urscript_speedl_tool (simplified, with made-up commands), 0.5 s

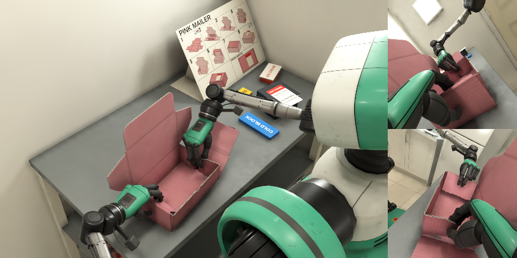R 27 927 867, 9 96 -28, -70 -14 -70, 0, tips 15 43 122, 22 54 124, 5 55 124, -10 43 56, -21 42 50. L -113 924 698, 33 84 43, -48 54 -69, 32, tips 14 -23 124, 24 -70 125, 6 -71 125, -10 -41 62, -22 -39 57. Base. Camera 983, 0 67 74, 100 0 0

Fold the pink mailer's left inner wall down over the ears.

right: speedl(in_tool([0.000, 0.000, 0.000, 0.00, 0.00, 0.00]), a=5)
right: rq_move(255)
right: set_thumb([-0.002, -0.002, 0.000])
right: set_index([0.000, 0.000, 0.000])
right: set_middle([0.000, 0.000, 0.000])
right: set_ring([0.000, 0.000, 0.000])
right: set_little([0.000, 0.000, 0.000])
left: speedl(in_tool([0.000, 0.005, 0.017, -0.28, 0.01, 0.01]), a=5)
left: rq_move(175)
left: set_thumb([0.000, 0.002, 0.001])
left: set_index([0.001, -0.003, 0.002])
left: set_middle([0.000, -0.003, 0.000])
left: set_ring([0.000, 0.002, 0.002])
left: set_little([0.000, 0.000, 0.002])
set_base([0.000, 0.000, 0.002])
